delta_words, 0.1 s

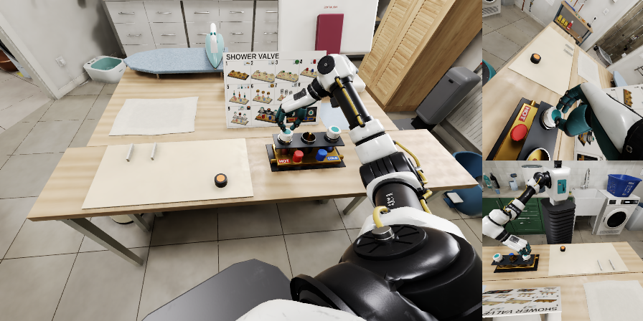R 173 484 544, 0 100 0, -100 0 7, 13, tips 15 33 123, 24 61 125, 6 61 124, -10 40 66, -21 39 59. Base. Camera 630, 1 78 63, 100 -2 0

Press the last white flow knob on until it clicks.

R down 1 away 1 open 2t500498500i500501500m500501500r500500500l500500500 B500500500
